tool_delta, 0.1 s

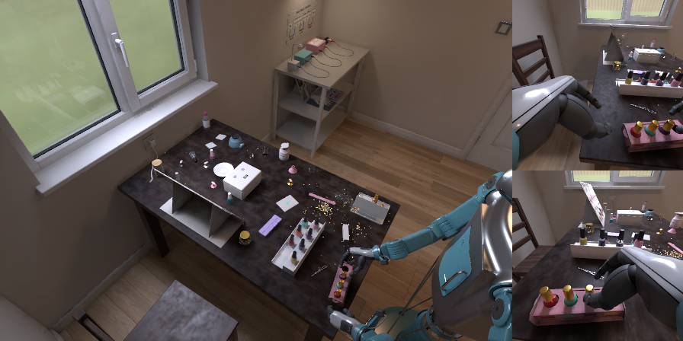R 388 1222 630, -48 77 -43, -66 1 75, 21, tips 15 22 124, 15 72 126, 7 44 74. L 307 1166 442, 15 74 66, 98 0 -22, 21, tips 15 -21 124, 15 -73 126, 7 -43 74. Base. Camera 2058, 0 71 71, 100 0 0

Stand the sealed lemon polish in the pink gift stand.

R512505460498500502500t500500500i500500500m500500499 L500500500500500500501t500500500i500501500m500500500
